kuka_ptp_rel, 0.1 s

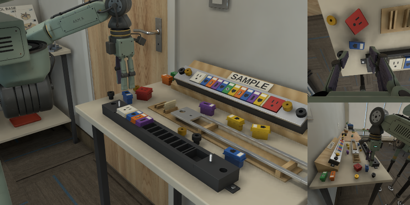R joints -80 92 65 125 -107 -109 140, 568 121 81, 0 -1 -100, -13 -99 1, 54. Torso joints 612. Base. Camera 51 -738 438, 55 73 -40, 80 -61 -2

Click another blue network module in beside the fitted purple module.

PTP_REL {A1 -0.24, A2 0.39, A3 0.14, A4 0.00, A5 -0.20, A6 0.32, A7 0.77}
SET_torso({t1 -1.0})
